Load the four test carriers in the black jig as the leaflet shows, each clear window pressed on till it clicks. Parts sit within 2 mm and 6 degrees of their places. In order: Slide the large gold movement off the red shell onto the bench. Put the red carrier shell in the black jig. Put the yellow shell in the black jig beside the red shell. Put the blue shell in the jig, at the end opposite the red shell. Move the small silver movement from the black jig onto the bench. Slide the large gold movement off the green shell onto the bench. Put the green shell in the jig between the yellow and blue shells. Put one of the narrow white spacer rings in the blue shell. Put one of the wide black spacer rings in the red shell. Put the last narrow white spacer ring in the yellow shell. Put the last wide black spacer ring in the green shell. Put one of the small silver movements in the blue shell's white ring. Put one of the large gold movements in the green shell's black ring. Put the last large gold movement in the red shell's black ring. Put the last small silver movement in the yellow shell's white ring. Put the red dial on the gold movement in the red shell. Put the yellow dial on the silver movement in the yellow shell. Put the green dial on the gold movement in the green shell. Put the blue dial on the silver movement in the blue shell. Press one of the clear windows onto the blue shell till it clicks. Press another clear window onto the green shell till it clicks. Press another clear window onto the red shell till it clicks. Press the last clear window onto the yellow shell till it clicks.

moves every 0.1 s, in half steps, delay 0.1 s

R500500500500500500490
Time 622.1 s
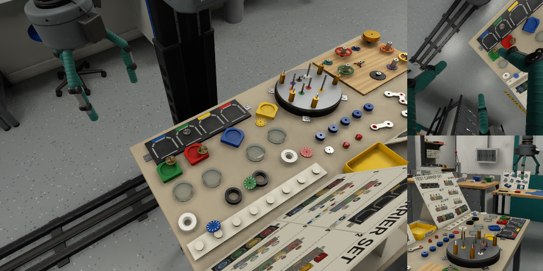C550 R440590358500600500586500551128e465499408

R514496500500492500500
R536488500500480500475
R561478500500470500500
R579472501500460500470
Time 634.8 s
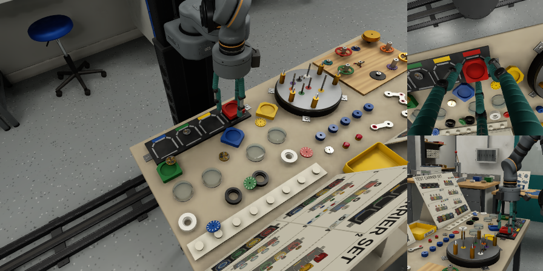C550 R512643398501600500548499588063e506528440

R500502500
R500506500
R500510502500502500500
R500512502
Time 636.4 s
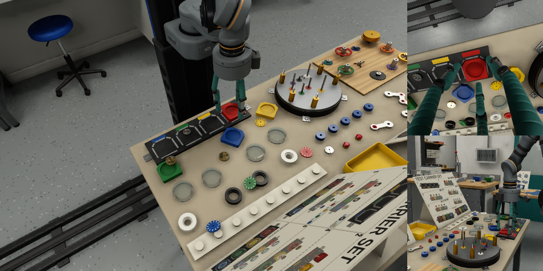C550 R513643398501600500549499587070e507528439

R593486501502500500460e553504509
R603496503502498500460e561508500
R593508503500498500460e552510492
R569518501500500500464
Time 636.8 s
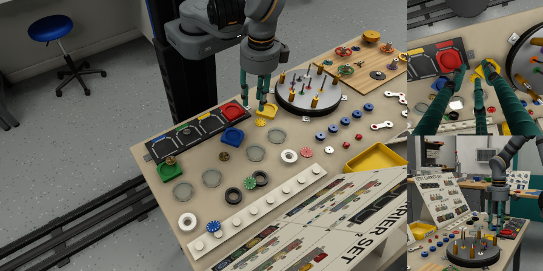C550 R532641399500600501548499588038e516529441

R540516501
R518508499
R504502501498498498500
hold
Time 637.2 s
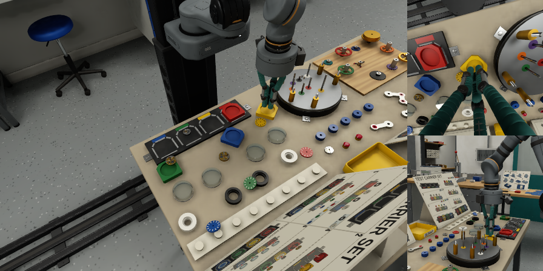C550 R540644399500600501548499588003e523530438

hold
hold
R500510500500504500500
R500518500500508500500
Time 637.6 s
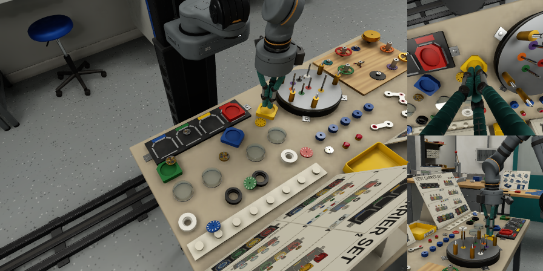C550 R540644399500600501548499588003e522530439

R500520498
R500516500
hold
R500502500500500500517
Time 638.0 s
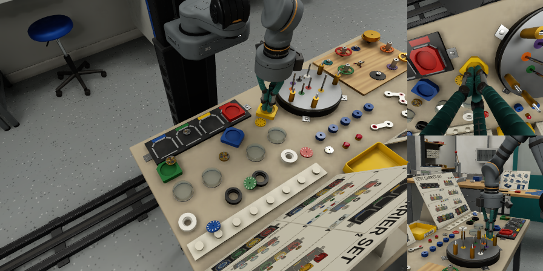C550 R540648399500600501551499586003e524531436

R500500500500496500500
R500502500500494500500
R498500500500496500500
R500500500
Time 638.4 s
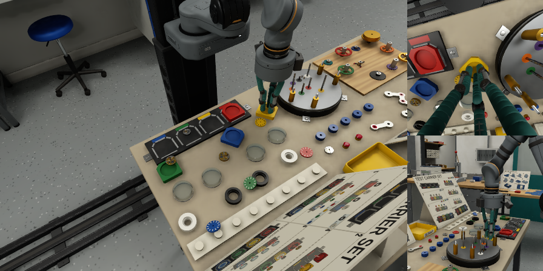C550 R540648399500600501549499587018e524531436

hold
hold
R500500500
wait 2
R498488500
R492474499500496500500
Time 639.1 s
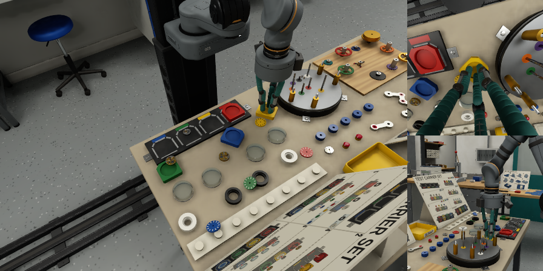C550 R540648399500600501548499588019e524532436

R465462490500480500500
R436460483500464500500
R415472476500452500500
R407490474500446500500
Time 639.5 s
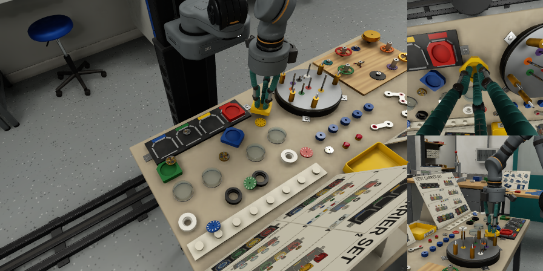C550 R532641397500600501535499594019e517529439

R405500476502442500500
R403502476502438500500
R403502474500438500500
R407504476500442500500
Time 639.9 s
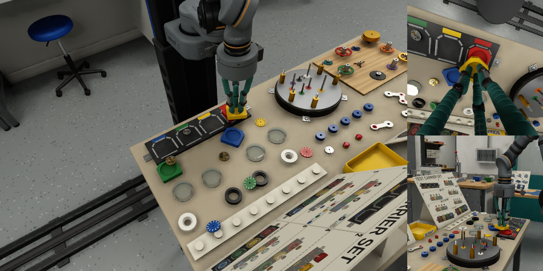C550 R512640392500600501493499600019e505528436

R428514482500448500500
R452524486500456500500
R477520494500474500500
hold
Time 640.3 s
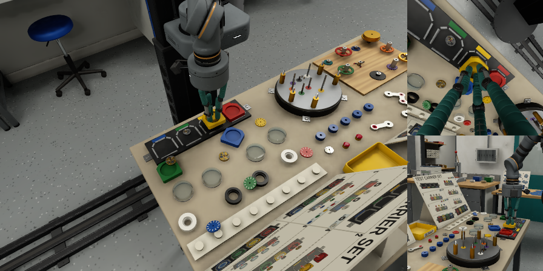C550 R496643388501600502455499589019e494529430

hold
hold
hold
R500504498
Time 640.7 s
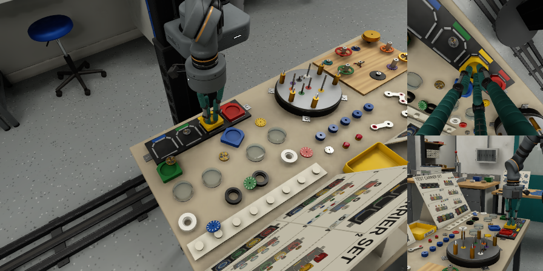C550 R495643388500600502452499588019e494530429

R500508498500502500500
R500512500
R500514502500502500500
hold
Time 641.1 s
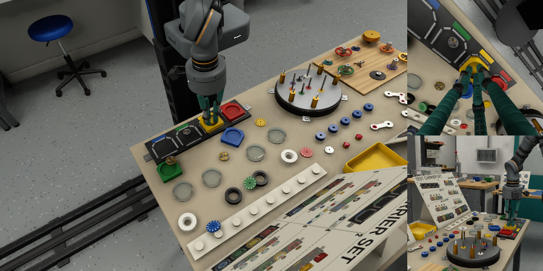C550 R495645387500600502453499588019e494530428

R502502500
hold
hold
R500500500498500500490
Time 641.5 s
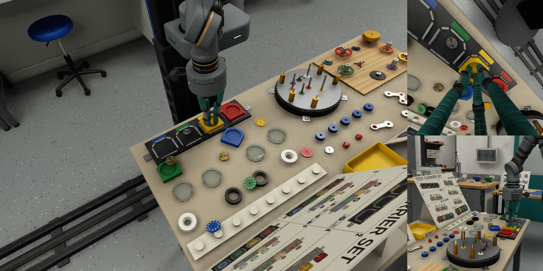C550 R495646387500600502453499588019e494530427

R500500500498500500490
R500500500500500500490
R500500500502500500493
hold
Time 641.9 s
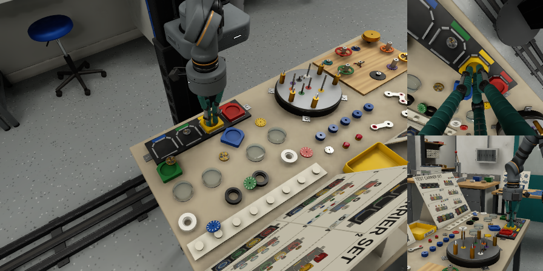C550 R495646387500600501453500588010e494530428

hold
hold
R500494498
R503488496
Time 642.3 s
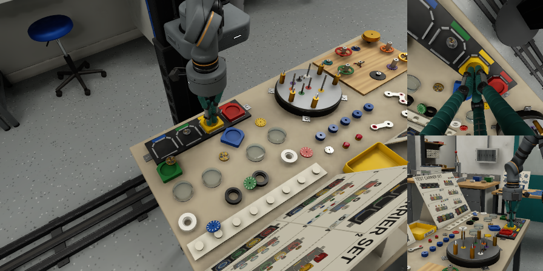C550 R495646387500600501453499588005e494530427

R510480491
R519476485500504500500
R526482478500528500500
R528494476500554502500
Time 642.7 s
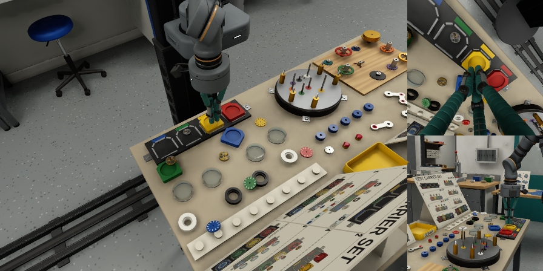C550 R498642385500600501456499590005e495530429

R528500476500572502500
R528502476500584502500
R528502476498590502500
R528504476498592502500
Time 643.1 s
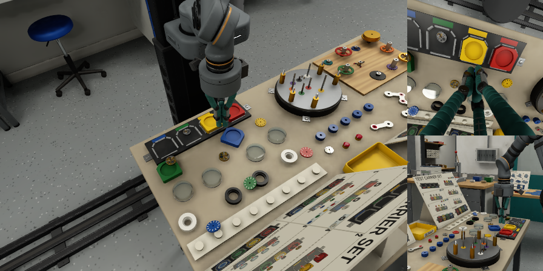C550 R504641380500600501512499599005e500531425

R526504478498592502500
R524506480498588500500
R519508485498578500500
R514510490500566500500
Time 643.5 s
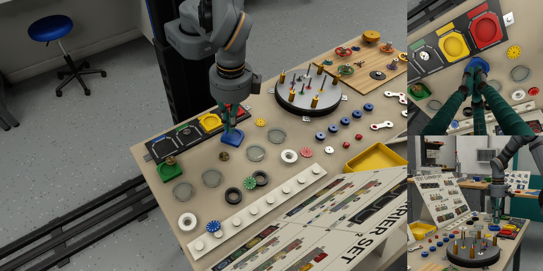C550 R510643375500600501571500571005e506534422

R507506493500540500500
hold
hold
hold
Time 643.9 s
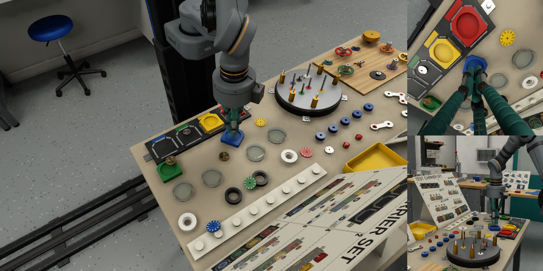C550 R511644374500600501586500551005e507535420

R500510502498502500500
R500518502500506498500
R500520502500506498500
R500516500
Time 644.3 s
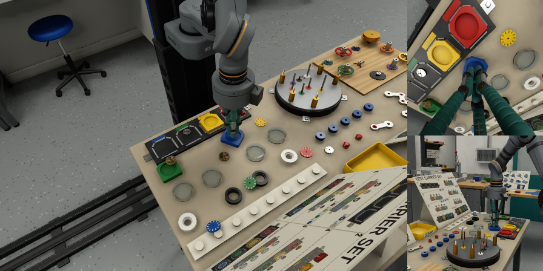C550 R511646374501600501587499549005e507535420

R502510500
R500502500500498500516
R500500500500496500500
R500500500500494500500
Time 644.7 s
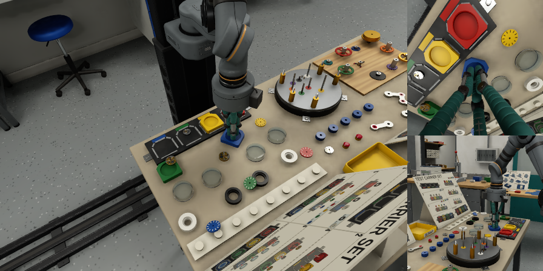C550 R511648374501600501587499549007e507536418

R500500500500494500500
hold
hold
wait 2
R498488500
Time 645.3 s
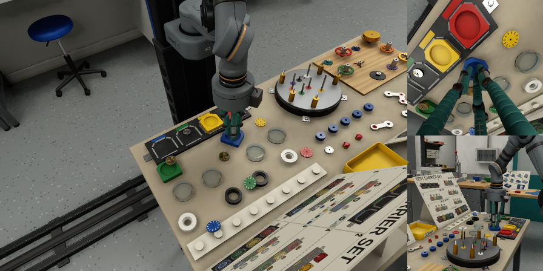C550 R511648374501600501585499552019e507536418

R490474498500498500500
R461460493500482500500
R427458490500464500500
R403474486500450500500
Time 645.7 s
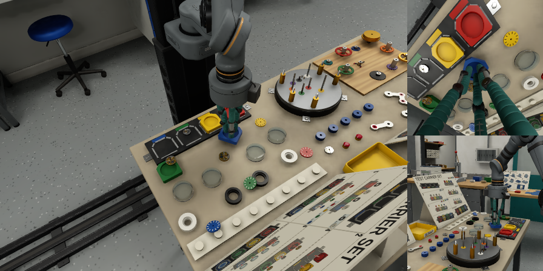C550 R508643374500600501582499557019e505534421

R395492485500442500500
R393500482500438500500
R391502482500436500500
R391502484500438500500
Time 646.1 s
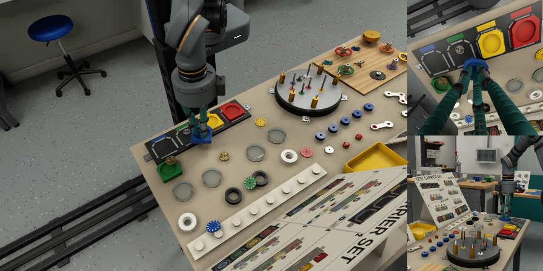C550 R486639370500600500553499585019e491534419

R395504487500440500500
R419516489500446500500
R447524491500456500500
R474518496498474500500
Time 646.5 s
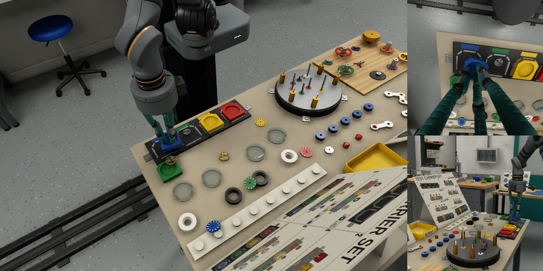C550 R464641367501600501511499599019e477536415

hold
hold
R502500498500500502500
R500500498
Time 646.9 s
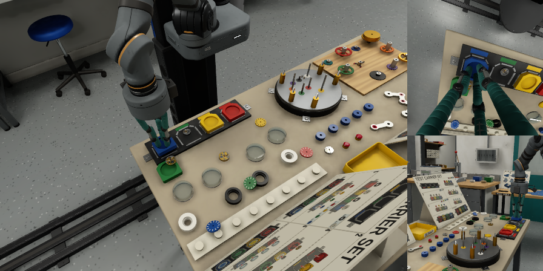C550 R461643367501600501499499600019e474537413

hold
hold
hold
hold
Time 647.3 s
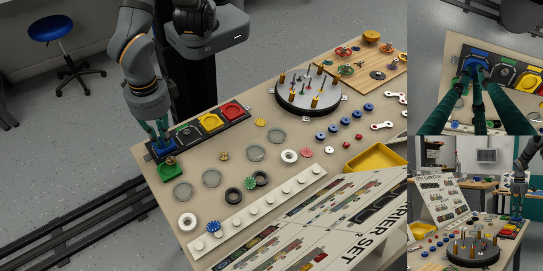C550 R461643367500600501499499600019e474537413

R500504500
R500508500500502500500
R500512500
R500514500
R500510500
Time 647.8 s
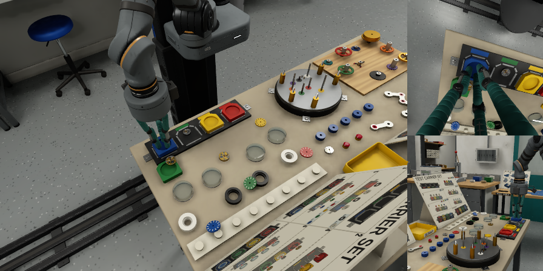C550 R461645367500600501500499600019e474538413

hold
hold
R500500500500500500490
R500500500500500500490
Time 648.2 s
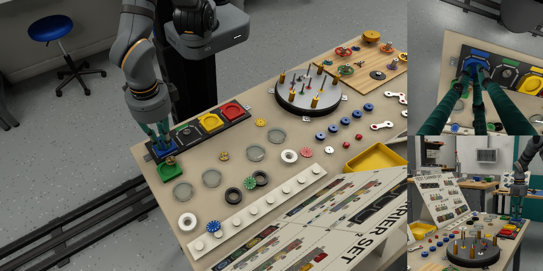C550 R461646367500600501500499600019e474538412

R500500500500500500490
R500500502500500500494
hold
R500500500
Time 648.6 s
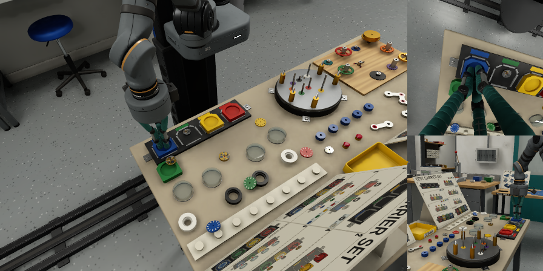C550 R461646367500600501500499600004e474538412

R502496500
R504488501
R514478511500500500515
R534474528500498500500
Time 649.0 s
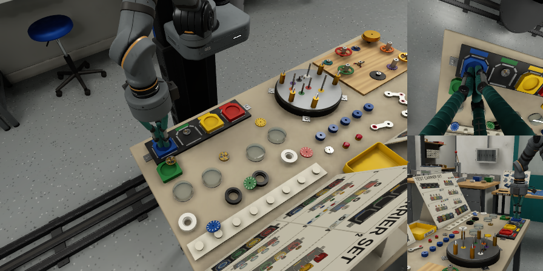C550 R461644367500600501500499600004e474538413

R550478541500498500530
R557488546e548478540
R552500543502498500521e543484532
R543510534
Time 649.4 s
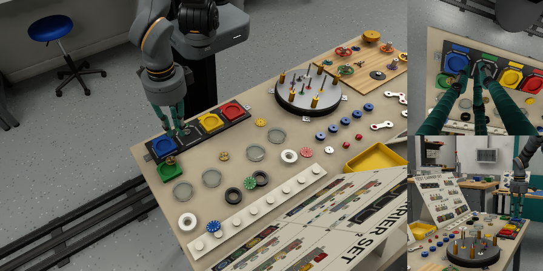C550 R472641376500600500499500600030e482533421

R525510520502498502500
hold
R504500503
R500500500500500498500
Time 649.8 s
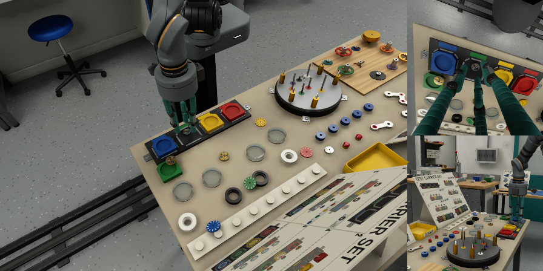C550 R477642379499600500498500600038e486531424

hold
hold
R500512500500504500476
R502520500500508500500
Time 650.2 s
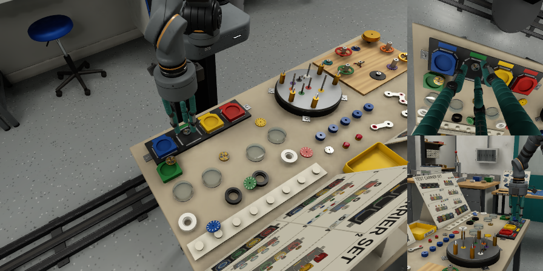C550 R476642379500600500498500600037e486531424

R502522500
R500516500
hold
R498502500500498500486
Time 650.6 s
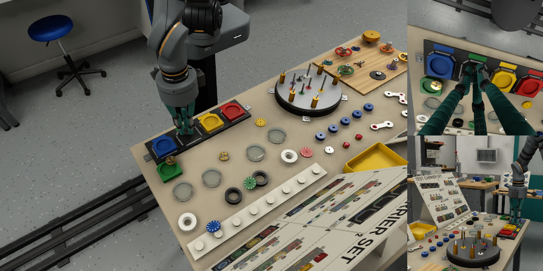C550 R477646380500600500502500600013e486533421

R500502500500496500500
R500500500500494500500
R500500500
R500500500500498500500
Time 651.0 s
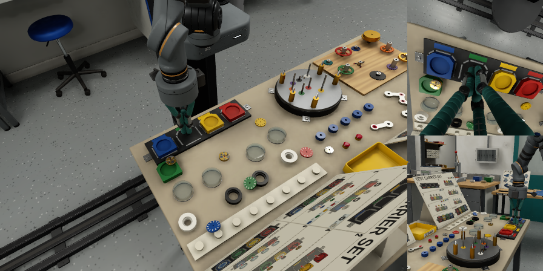C550 R477647380500600501498499600002e486533421

hold
hold
R500490498
R505480493
